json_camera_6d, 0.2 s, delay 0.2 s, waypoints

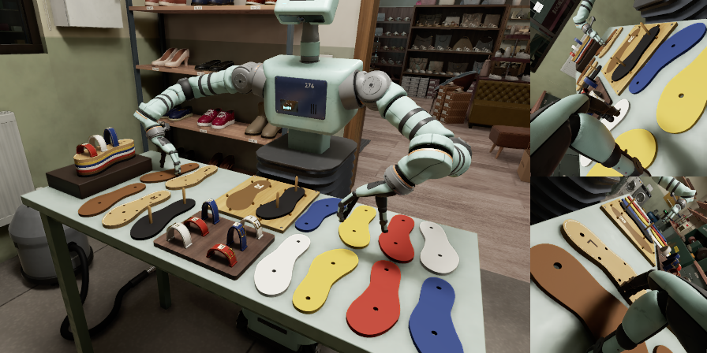R -340 -30 1174, -5 93 36, 77 26 -58, 80, tips 13 -7 104, 18 86 105, 3 86 105. L 220 102 736, -8 94 34, 87 23 -43, 80, tips 13 7 104, 18 -85 105, 3 -86 105. Base. Camera 473, 3 -92 -40
{"right": {"position": [-0.340, -0.030, 1.174], "rotation": [0.631, -0.245, 0.736, 0.774, 0.263, -0.576], "gripper": 0.080, "thumb": [0.013, -0.007, 0.104], "index": [0.018, 0.086, 0.105], "middle": [0.003, 0.086, 0.105]}, "left": {"position": [0.220, 0.102, 0.736], "rotation": [0.484, -0.265, 0.834, 0.872, 0.229, -0.433], "gripper": 0.080, "thumb": [0.013, 0.007, 0.104], "index": [0.018, -0.085, 0.105], "middle": [0.003, -0.086, 0.105]}, "base": [0.000, 0.000, 0.000]}

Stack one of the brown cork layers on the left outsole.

{"right": {"position": [-0.340, -0.017, 1.179], "rotation": [0.627, -0.246, 0.739, 0.777, 0.263, -0.572], "gripper": 0.080, "thumb": [0.013, -0.008, 0.104], "index": [0.018, 0.086, 0.105], "middle": [0.003, 0.086, 0.105]}, "left": {"position": [0.220, 0.102, 0.736], "rotation": [0.472, -0.271, 0.839, 0.879, 0.218, -0.425], "gripper": 0.079, "thumb": [0.013, 0.007, 0.105], "index": [0.018, -0.086, 0.106], "middle": [0.003, -0.086, 0.105]}, "base": [0.000, 0.001, 0.001]}
